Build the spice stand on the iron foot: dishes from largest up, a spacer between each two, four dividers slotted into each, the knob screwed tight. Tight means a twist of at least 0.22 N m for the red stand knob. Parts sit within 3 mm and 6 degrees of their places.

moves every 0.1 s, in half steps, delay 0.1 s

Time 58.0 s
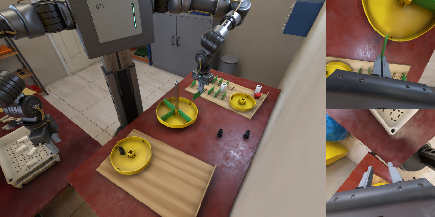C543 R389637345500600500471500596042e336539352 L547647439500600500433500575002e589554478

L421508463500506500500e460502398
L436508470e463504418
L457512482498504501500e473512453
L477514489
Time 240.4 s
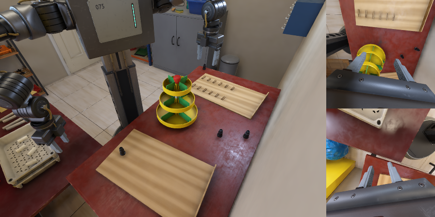C543 R393639347500600500510500599040e339541350 L550597435500600500565500424079e585506480

hold
hold
hold
hold
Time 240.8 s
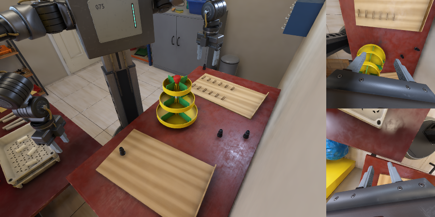C543 R393639347500600500510500599040e339541350 L550597435500600500565500424079e585506480

done
